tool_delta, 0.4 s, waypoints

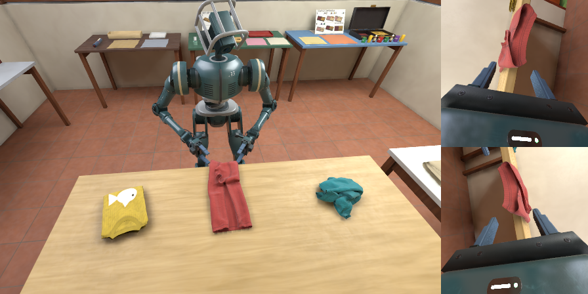R -70 850 789, 66 7 -75, 1 -100 -8, 74. L 110 848 794, -49 8 -87, -1 100 10, 74. Base. Camera 842, 0 70 72, 100 -1 0

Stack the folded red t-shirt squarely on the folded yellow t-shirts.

R502502547500500500500 L499499545500500500500
